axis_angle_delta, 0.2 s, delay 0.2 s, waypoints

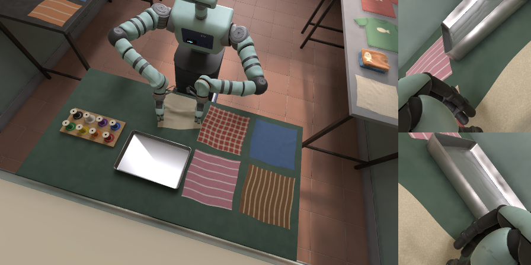R 629 -55 823, -2 0 -100, 98 19 -2, 13, tips 13 26 104, 18 52 105, 3 52 105. L 581 131 822, -1 0 -100, -98 -20 1, 13, tips 12 -26 104, 17 -52 105, 3 -52 106. Base. Camera 1092 209 1754, -42 -4 -91, -27 96 8

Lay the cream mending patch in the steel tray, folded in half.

right position: 1.0 0.0 -1.1; rotation: 0.23 -0.97 0.11 0.5; gripper: 1.3; thumb: 0.0 0.1 0.0; index: 0.0 0.0 0.0; middle: 0.0 0.0 0.0
left position: 0.8 -0.1 -1.0; rotation: -0.04 -0.42 -0.90 1.1; thumb: 0.0 0.0 0.0; index: 0.0 0.0 0.0; middle: 0.0 0.0 0.0
base: -0.1 0.0 0.0
